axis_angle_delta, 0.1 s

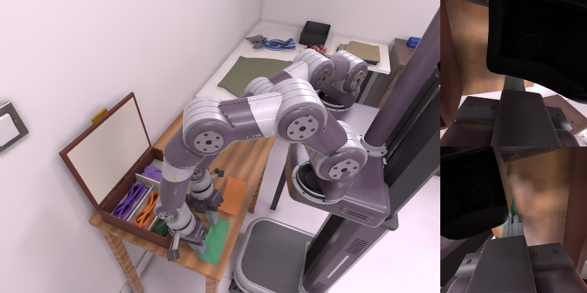R 311 236 22, -34 9 -94, 94 -4 -35, 3. L 309 341 23, -36 -6 -93, -93 3 35, 2. Base. Camera 160 667 813, 23 -67 -70, -93 -37 5

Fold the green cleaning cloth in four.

right position: 0.1 0.1 0.6; rotation: -0.28 -0.84 0.47 1.1; gripper: 0.0
left position: 0.1 0.1 0.6; rotation: -0.32 -0.95 0.00 1.0; gripper: 0.0
base: 0.0 0.0 0.0
